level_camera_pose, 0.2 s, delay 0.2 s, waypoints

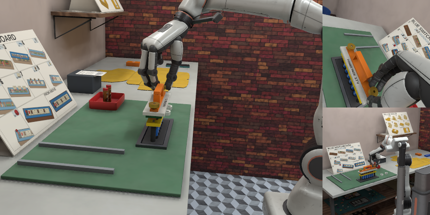R 11 234 965, 0 100 0, -86 0 -50, 19, tips 21 45 176, 34 84 178, 9 85 178, -14 61 80, -31 59 73. Base. Camera 368, 1 30 95, 100 -4 0
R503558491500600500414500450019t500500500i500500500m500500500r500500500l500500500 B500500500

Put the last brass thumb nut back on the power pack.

R503559491500600500414500450004t500502499i499500500m501499500r500499504l501499503
